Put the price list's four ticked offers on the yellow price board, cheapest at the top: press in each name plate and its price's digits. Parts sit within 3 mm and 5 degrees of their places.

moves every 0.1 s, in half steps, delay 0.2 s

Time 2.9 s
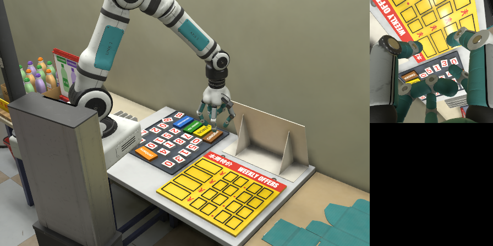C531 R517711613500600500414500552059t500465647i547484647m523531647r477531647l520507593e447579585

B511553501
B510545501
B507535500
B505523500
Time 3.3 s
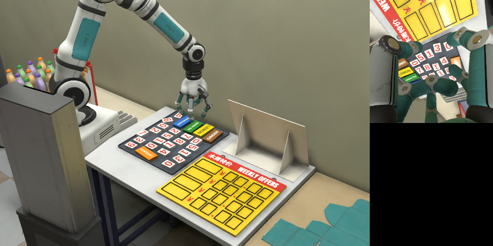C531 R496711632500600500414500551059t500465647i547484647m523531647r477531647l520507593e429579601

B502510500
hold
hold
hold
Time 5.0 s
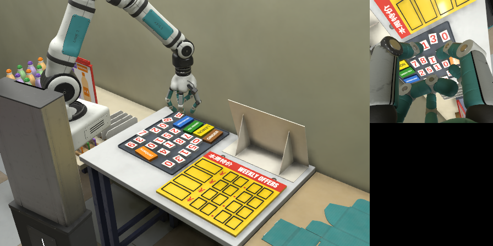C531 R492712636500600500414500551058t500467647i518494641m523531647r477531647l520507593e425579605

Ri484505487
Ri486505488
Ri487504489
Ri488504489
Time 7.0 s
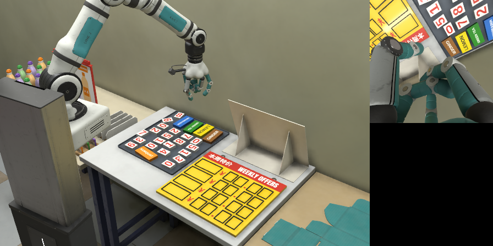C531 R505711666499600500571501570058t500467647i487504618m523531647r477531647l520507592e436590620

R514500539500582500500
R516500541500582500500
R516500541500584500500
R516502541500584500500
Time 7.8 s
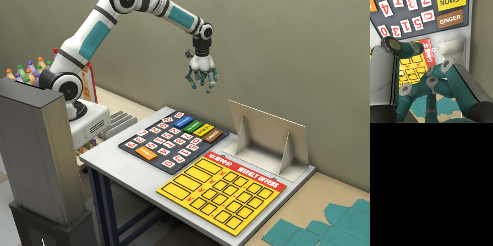C531 R512713684498600499590501456058t500467647i487504618m523531647r477531647l520507592e443601631

R506538515500558498500
R500524504500534498500
R498508500502512500500
hold
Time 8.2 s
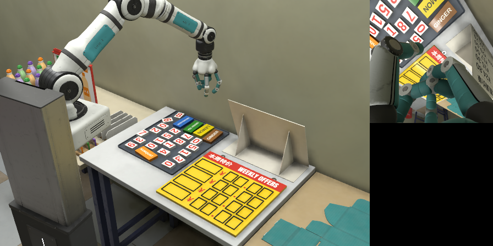C531 R514721690499600499558500419058t500467647i487504618m523531647r477531647l520507592e446607634

hold
R480498520500496498500
R458498545500492498500
R439498569500488500500i496501495
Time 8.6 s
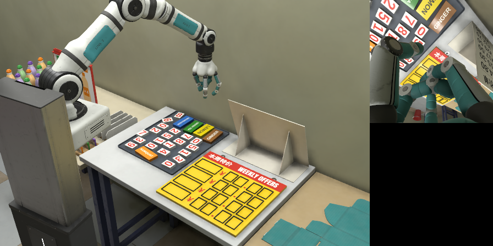C531 R514722690499600500558501418058t500467647i487504618m523531647r477531647l520507592e446607635

R428498580500484500500
R423498587500482498500
R422498585502480498500
R432498576502482500500
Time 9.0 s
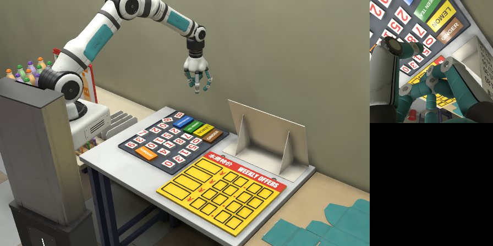C531 R501722706499600499566500425058t500467647i486504618m523531647r477531647l520507592e439608643

R442502564502488500500
R457510549500492500500
R469516531500494500500
R485512514
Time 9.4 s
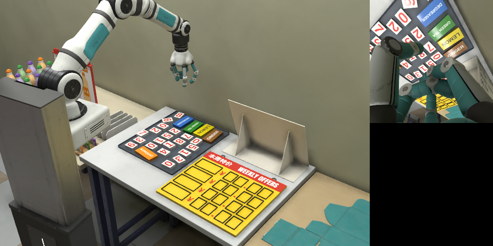C531 R486723723501600499574499433058t500467647i486504618m523531647r477531647l520507592e434611650

hold
hold
hold
R500498498
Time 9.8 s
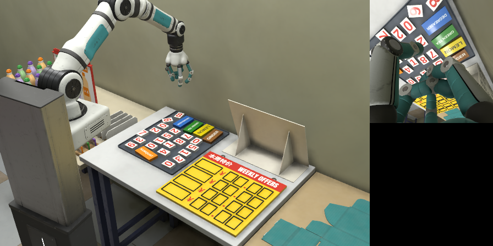C531 R484725725501600500575499434058t500467647i486504618m523531647r477531647l520507592e433613651

hold
R500504498
R500512496e502518502
R500524496e502532500
R500534498e500544500
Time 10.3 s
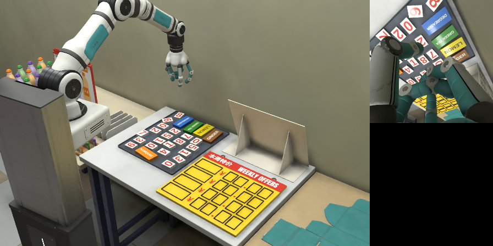C531 R484726725500600500575499434058t500467647i486504618m523531647r477531647l520507592e433614651

R502544498e502548502
R500552498e504552504
R500550496e502550504
R500546498e502548502
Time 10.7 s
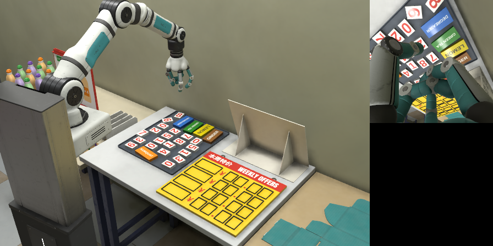C531 R484734725500600500575499434058t500467647i486504618m523531647r477531647l520507592e434623652

R500538498e502544502
R500538498e502544502
R500538496e502544500
R500540496e502546500
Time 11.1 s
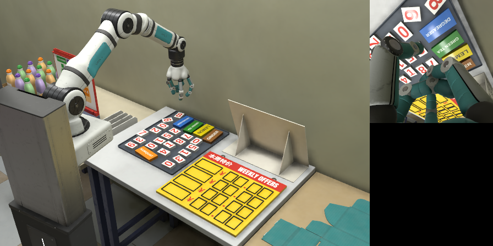C531 R484744725500600500575499434058t500467647i486504618m523531647r477531647l520507592e434633652

R502540498e502546500
R500540498e502546502
R500540498e502546502
R500540498e502546502
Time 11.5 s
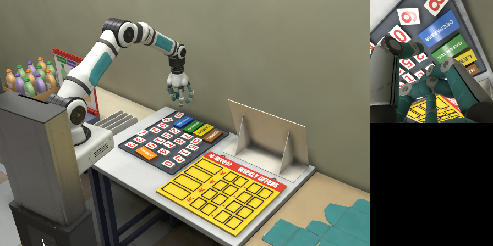C531 R484753725500600500575500434058t500467647i486504618m523531647r477531647l520507592e434642652

R500538498e502544502
R500538496e502542500
R500540496e502544502
R500538498e502544502
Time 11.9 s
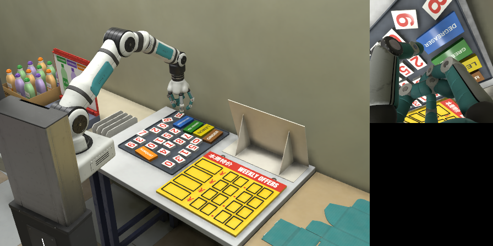C531 R484764725500600500575499434058t500467647i486504618m523531647r477531647l520507592e434651652

R500536498e502544502
R500534498e500542500
R500530498e500540498
R500518498e500530498
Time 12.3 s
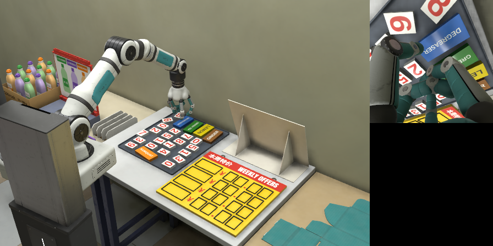C531 R484771725500600500575499434058t500467647i486504618m523531647r477531647l520507592e433659652

R500506498
hold
hold
hold
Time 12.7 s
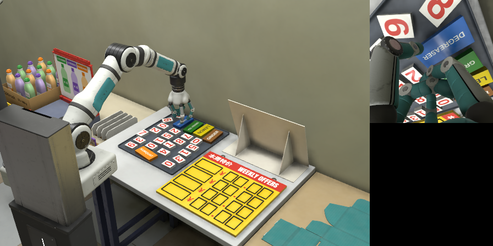C531 R484774725501600500575499434058t500467647i486504618m523531647r477531647l520507592e433663651

hold
R502510498
R504520498502498502500
R502516498
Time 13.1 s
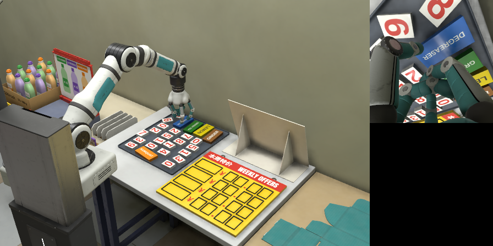C531 R484775725501600500575499434058t500467647i486504618m523531647r477531647l520507592e433663652

hold
hold
hold
R500508498
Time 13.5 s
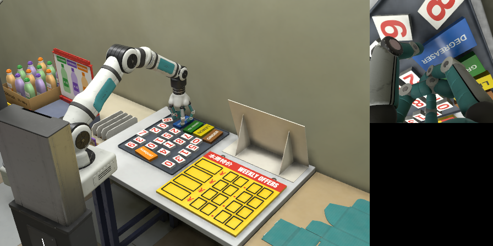C531 R484777725500600501576501434058t500467647i486504618m523531647r477531647l520507592e434664652

R500518496498502500500
R500518496
R498514498500500500500
R496508500
R494504501
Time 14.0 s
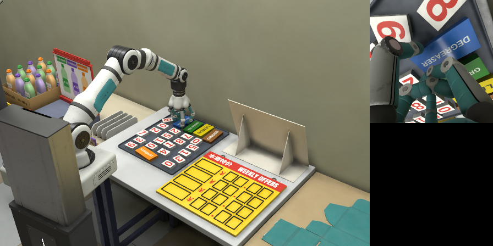C531 R484781725500600500575500434058t500467647i486504618m523531647r477531647l520507592e435666653

R498504498
R504506496
Rr499499500
R502500496t500502499r500499500
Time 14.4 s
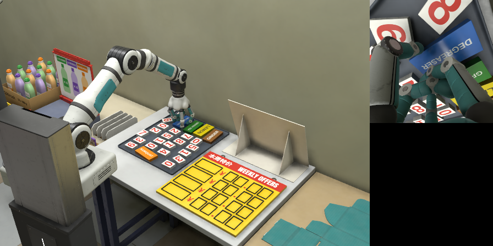C531 R484782725500600500575500434058t500467647i486504618m523532647r477532647l520507592e435667653

Rt500504498
Rt500505497m501500500
Rt500505497
Rt500505497
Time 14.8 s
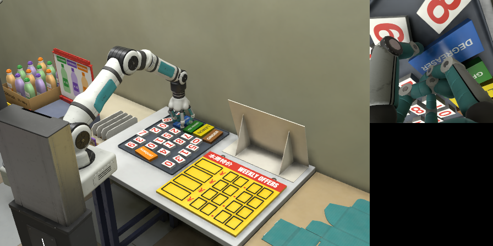C531 R484783725500600500575500434057t500468646i486504618m523531647r477532647l520507592e435667653

R502500498t500505498
Rt500504500r500498499
R502498496t500503501m500498500r500497499
Rt500502502
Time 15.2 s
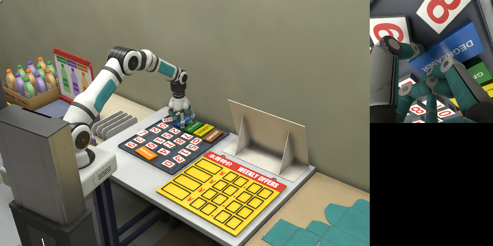C531 R484783725500600500575500434057t500469645i486504618m523532647r477532647l520507592e435667653

hold
Rt500498500m499499500r500499500
Rt500501499m497496500r502495500
Rt500503497m496494499r503493500
Rt500506496m495493499r504492500
Rt500508496m495493499r504491500
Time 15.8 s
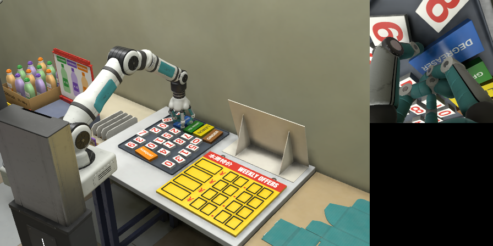C531 R484783725500600500575500434057t500468647i486504618m522531647r478531647l520507592e435667653

Rt500511496m496493498r504492498
Rt500513496r504493497
hold
R500500498
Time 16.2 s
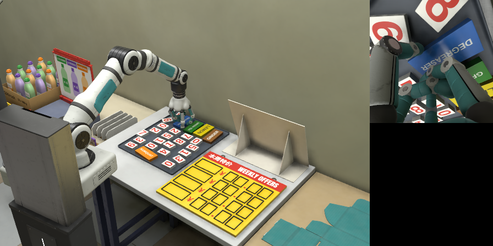C531 R485782725500600500575500434054t500468646i486504618m521530647r478529648l520507592e435667653

Rt500501501m501500499r500500498
Rt500502501m502499498r500499497
Rt500503501m502499497r500499496
Rt500505500m501497498r500497497
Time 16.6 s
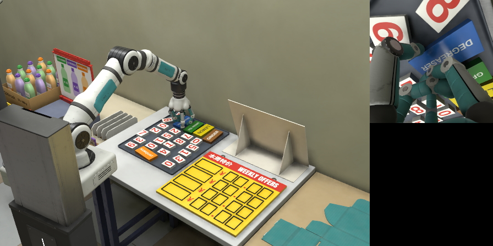C531 R484783725500600500575500434055t500468647i486504618m521531647r478531647l520507592e435667653

Rt500507498r501496499
Rt500512496m498493501r503492501
Rt500515493m496491502r504490503
Rt500517490m495490502r504489502
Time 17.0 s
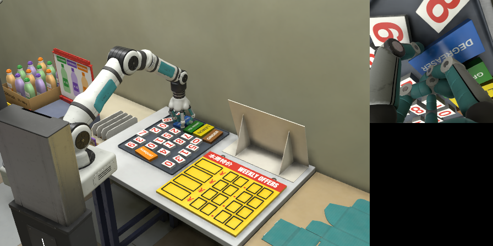C531 R484783725500600500575500434056t500469648i486504618m522531645r478531645l520507592e435667653

Rt500519488m494489501r504488501
Rt500520488m493486498r505485498
Rt500520488m492483494r506482494
hold
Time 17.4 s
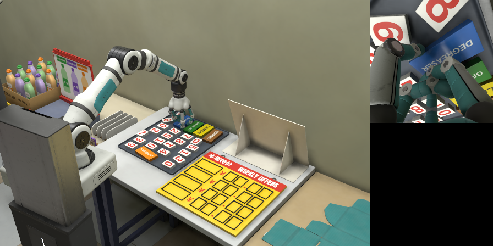C531 R484782725500600500575500434054t500471645i486504618m521531650r478532650l520507592e435667653

hold
hold
hold
R499476492500498500500t500501503m502498496r500498496
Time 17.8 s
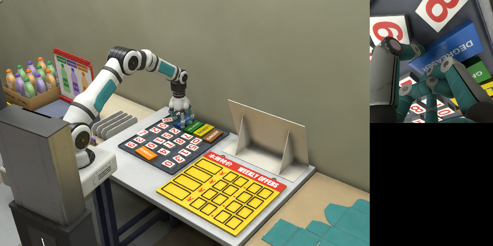C531 R485782725500600500575500434053t500471645i486504618m521531650r479531650l520507592e435667653

R500452482502494500500t500502505m505500497r497500497
R503448447502486500500t500503506m506501497r496501497
R503466409502476500500t500508502m504497496r498497496
R504482385502468498500t500510498m499494496r501494496
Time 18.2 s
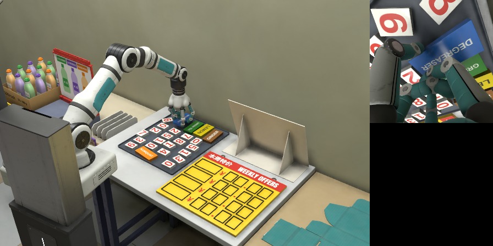C531 R485775720500600500579500438057t500469650i486504618m524532647r477532647l520507592e433660649

R503492377502464498500t500511491m495489496r504490496
R503498373502460498500
R503500373500456498500t500500493m492494503r505494503
R503500373500454496500t500503491m490494502r507491502
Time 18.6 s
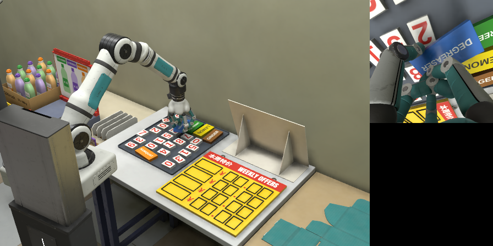C531 R485773695502600502592499461055t500469649i486504618m524530645r478530644l520507592e431645635

R503498373500452496500t500506490m489494502r507492502
R503498373500450496500t500511492m490492500r508490500
R503498373500450496500t500516496m494492499r507490498
R503500373500450496500t500517498m498491495r507488494
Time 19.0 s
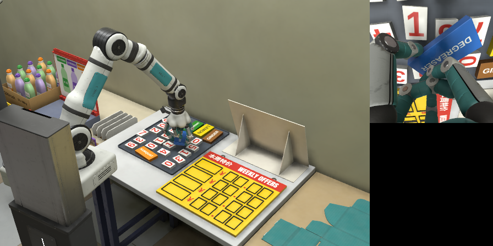C531 R485773668503600504600497495052t500468641i486504618m517529649r480530650l520507592e429636621

R503500375500450496500
R503498375499450494500m507499497r498499496
R503498373499450494500m510499497r494499497
R503498373497454494500m513497496r492497496
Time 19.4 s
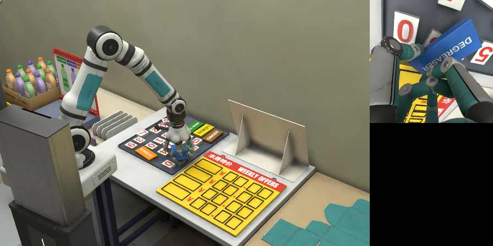C531 R486774641505600506595493532052t500470646i486504618m518531648r481531648l520507592e427631608

R503500375498456496500m512491495r492490495
R501500379498460496500m507484495r494483495
R502500385497464494500m499481496r500477495
R501502399498472496500
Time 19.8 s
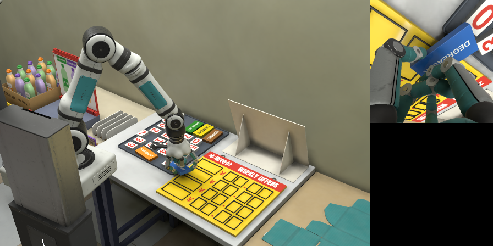C531 R486774614506599508579490560060t500474645i486504618m530533645r474534645l520507592e425628597

R501506415498478498500
R504514439498484498500
R502520462498488498500
R500514482
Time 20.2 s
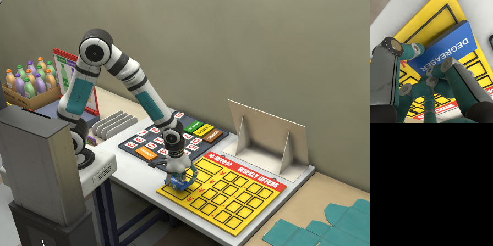C531 R486775596507599509568489573058t500468646i486504618m529529646r473527646l520507592e426628590

R499504494
hold
hold
R500502500503496506500
R500504500507492511500
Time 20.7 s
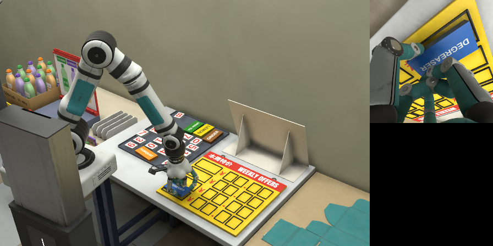C531 R486777594507599509566489575058t500468647i486504618m529529646r473527646l520507592e427629589

R502506500509492513500
R500504500507494513500
R498502500505496510500
R498502500
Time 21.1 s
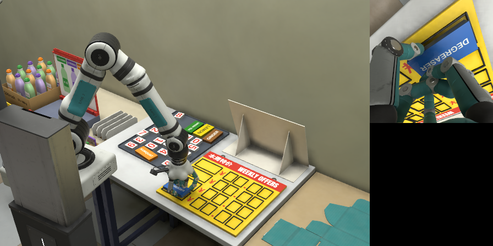C531 R486778594499599514563490577058t500468647i486504618m529529646r473527646l520507592e432631587

R498506500
R500510500
R500506500
hold
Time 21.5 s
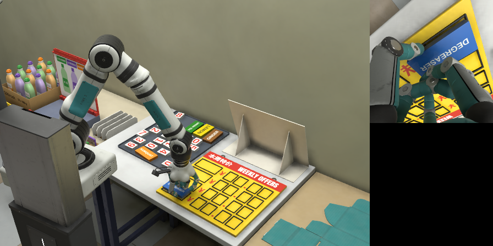C531 R486780594496599515562491578058t500468647i486504618m529528646r473527646l520507592e434632587

hold
Rt500497500m502502500r497504500
Rt500495500m503504500r495507500
Rt500494500m504505500r493510500
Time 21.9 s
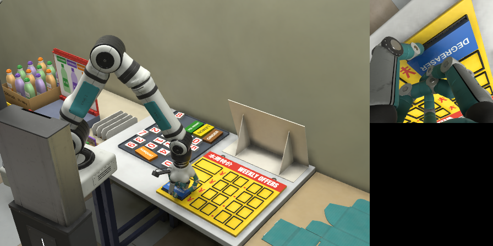C531 R486780594495599515562491578060t500467647i486504618m530529646r473529646l520507592e434632587

hold
Rt500499500m498502500r501502500
Rt500501500m495501500r505499500
Rm494501500r507498500
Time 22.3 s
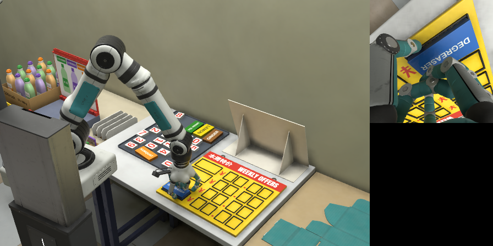C531 R486780594496599515562491578073t500462647i486504618m533533646r467536646l520507592e434632587

Rm495501500
hold
hold
Rr501500500
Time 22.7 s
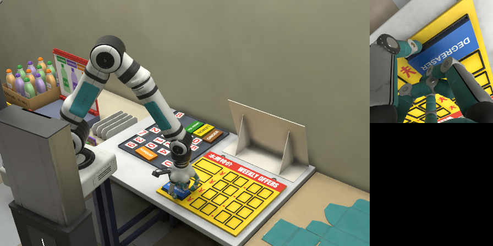C531 R486780594496599515562491578066t500463647i486504618m526535646r474535646l520507592e434632587

R498500500
R498500502
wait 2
R498498500
hold
R498496500498500500500
R498478502490500499500
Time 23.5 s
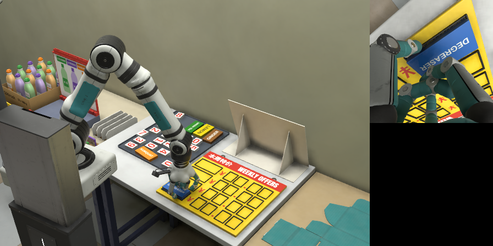C531 R486780594496599515562491578066t500463647i486504618m526535646r474535646l520507592e434632587

R492460501480500500500
R463468490474500499500
R435492479474498499500
R448514483484498500500
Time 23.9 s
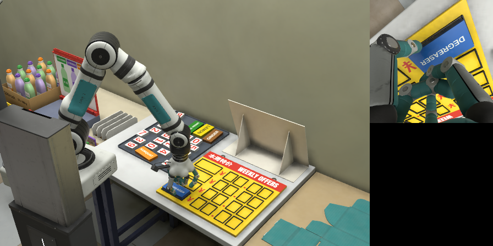C531 R481774593496600500562502578066t500463647i486504618m526535646r475535646l520507592e427629590

R481526494494500501500
R498538500
R498544500m499501501
R496542496m496505504r498504504
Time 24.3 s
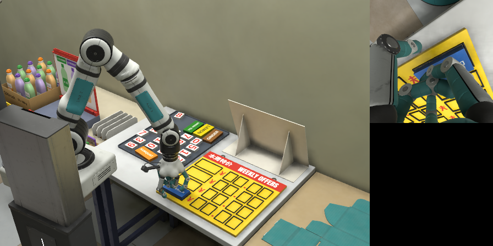C531 R477778591497600496562505579063t500463647i486504618m527532644r476532645l520507592e426628591

R493532495m489504504r500505504
R493502495m483504503r502505504
R493474495m481503502r504506504
R498472498m484505502r504507504
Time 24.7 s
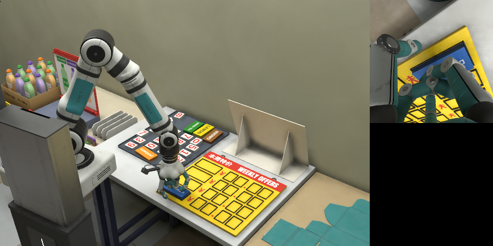C531 R476777591498600498562503579062t500463647i486504618m518534646r476534646l520507592e425628591

Rm504502502r499503502
Rm513500502r497499500
Rm515498500r497497498
R502498504r498497498
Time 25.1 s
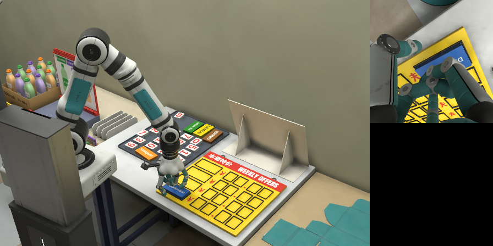C531 R476774591496600496562506578064t500463647i486504618m516536648r477538648l520507592e423627591

R511496525500492500500m504500499
R522494552502482500500
R532496579502472500500
R540498596502464502500m501500500
